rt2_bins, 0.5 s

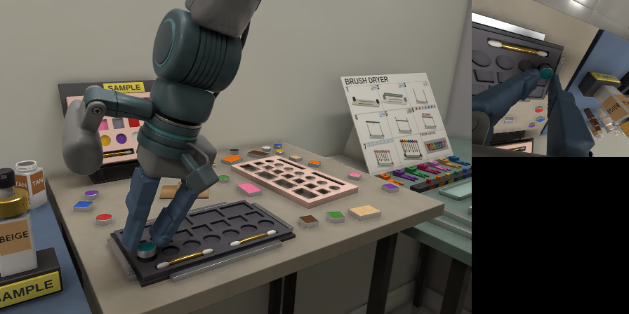R 476 14 37, 30 14 -94, 40 88 26, 21. Base. Camera 132 315 291, 51 -80 -31, -84 -55 2

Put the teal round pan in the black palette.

0 128 128 121 128 128 128 207 128 128 128
